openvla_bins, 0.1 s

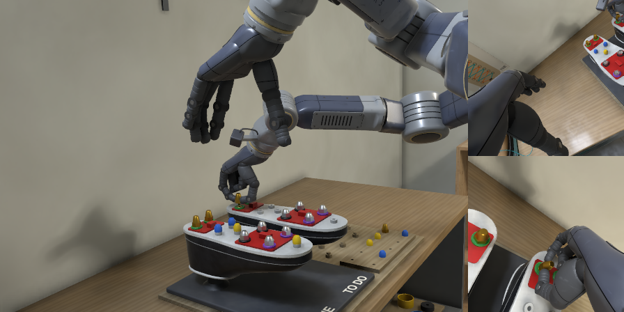R 12 106 1085, 7 98 21, -73 -9 68, 4, tips 18 33 106, 19 59 108, 6 45 63, -10 43 56, -22 42 51. L 14 -28 626, 7 98 20, 77 8 -64, 96, tips 15 12 123, 21 -106 124, 4 -106 125, -13 -107 122, -28 -104 102. Base. Camera 482, -6 -98 -20

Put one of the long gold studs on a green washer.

128 129 128 128 128 128 0 128 128 128 128 128 128 128 128 128 128 128 128 128 128 128 128 128 128 128 128 128 255 128 128 128 128 128 128 128 128 128 128 128 128 128 128 128 128 128 128
